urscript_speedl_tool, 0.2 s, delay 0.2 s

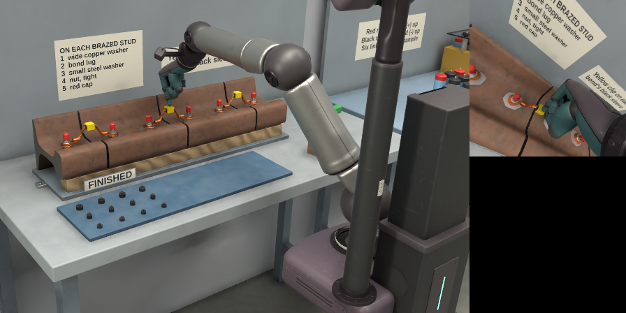R -154 585 1641, 0 100 0, -61 -1 79, 0, tips 21 44 81, 17 47 124, 6 44 74, -10 40 66, -22 39 60. Base. Camera 1539, 2 41 91, 100 -4 0

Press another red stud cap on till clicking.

speedl(in_tool([0.000, 0.000, 0.000, 0.00, 0.00, 0.00]), a=5)
rq_move(255)
set_thumb([0.000, 0.000, 0.000])
set_index([0.004, -0.011, -0.004])
set_middle([0.000, 0.000, 0.000])
set_ring([0.000, 0.000, 0.000])
set_little([0.000, 0.000, 0.000])
set_base([0.000, 0.000, 0.00])
